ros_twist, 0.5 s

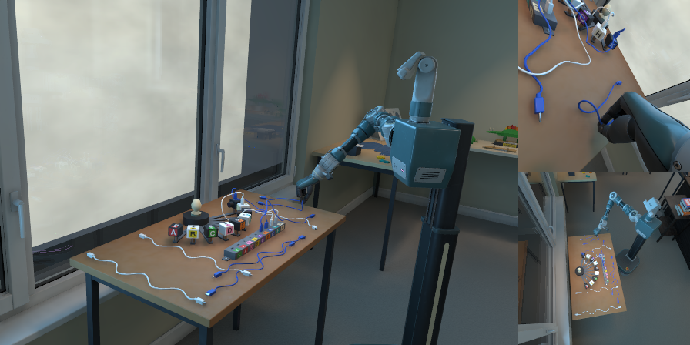R 358 -440 33, 0 -12 -99, 100 2 0, 0, tips 12 44 124, 17 51 125, 6 45 63, -10 43 56, -22 42 51. Base. Camera 744 1562 714, -8 -96 -26, -100 6 7

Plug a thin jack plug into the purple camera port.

twist: {linear: {x: 0.000, y: 0.000, z: -0.002}, angular: {x: 0.00, y: -0.01, z: -0.01}}
gripper: {position: 0.000}
thumb: {thumb_x: 0.000, thumb_y: 0.000, thumb_z: 0.000}
index: {index_x: 0.000, index_y: 0.000, index_z: 0.000}
middle: {middle_x: 0.000, middle_y: 0.000, middle_z: 0.000}
ring: {ring_x: 0.000, ring_y: 0.000, ring_z: 0.000}
little: {little_x: 0.000, little_y: 0.000, little_z: 0.000}
cmd_vel: {linear: {x: 0.000, y: 0.000}, angular: {z: 0.000}}
